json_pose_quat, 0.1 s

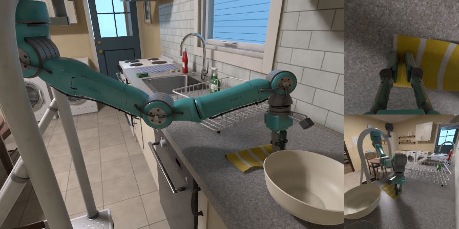R 1025 -368 929, 2 -18 -98, -99 -10 0, 13. Camera 499 -804 1339, 29 87 -41, 94 -34 -4
{"arm": {"position": [1.025, -0.368, 0.929], "rotation": [0.060, 0.740, -0.667, 0.066], "gripper": 0.013}}

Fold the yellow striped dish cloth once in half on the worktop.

{"arm": {"position": [1.023, -0.368, 0.929], "rotation": [0.059, 0.740, -0.667, 0.065], "gripper": 0.007}}
